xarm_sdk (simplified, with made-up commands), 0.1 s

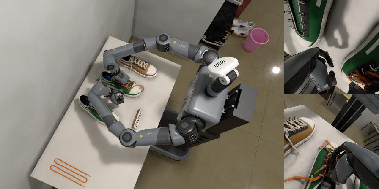R 534 -24 92, 14 -4 -99, -99 9 -14, 0, tips 17 39 108, 24 51 110, 6 45 63, -14 43 56. L 482 66 92, -59 -68 -42, 18 -62 76, 2, tips 18 -33 108, 25 -59 109, 6 -44 75, -13 -40 67. Base. Camera 324 526 1452, 3 -35 -93, -92 -38 11
right.set_servo_cartesian([534.5, -24.2, 91.9, -171.7, -1.4, -95.3])
right.set_gripper_position(0)
right.move_thumb(17.1, 38.7, 108.1)
right.move_index(24.3, 51.1, 109.7)
right.move_middle(5.6, 45.1, 63.3)
right.move_ring(-13.6, 43.1, 56.2)
left.set_servo_cartesian([481.6, 66.3, 92.2, 119.0, 29.3, -25.7])
left.set_gripper_position(15)
left.move_thumb(17.6, -33.3, 107.9)
left.move_index(25.1, -59.2, 108.8)
left.move_middle(5.6, -43.8, 74.7)
left.move_ring(-13.1, -40.3, 66.6)
base.move(0.0, 0.0, 0.0)

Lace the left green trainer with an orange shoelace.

right.set_servo_cartesian([534.5, -24.1, 91.9, -171.7, -1.4, -95.3])
right.move_thumb(17.1, 34.7, 107.1)
right.move_index(24.8, 57.6, 108.7)
right.move_middle(5.6, 43.5, 70.5)
right.move_ring(-13.6, 41.0, 62.4)
left.set_servo_cartesian([481.6, 66.4, 92.3, 118.9, 29.3, -25.8])
left.set_gripper_position(0)
left.move_thumb(17.6, -36.7, 107.9)
left.move_index(25.1, -54.4, 108.8)
left.move_middle(5.6, -43.7, 74.6)
left.move_ring(-13.3, -39.8, 67.0)
base.move(-0.1, 0.0, 0.0)
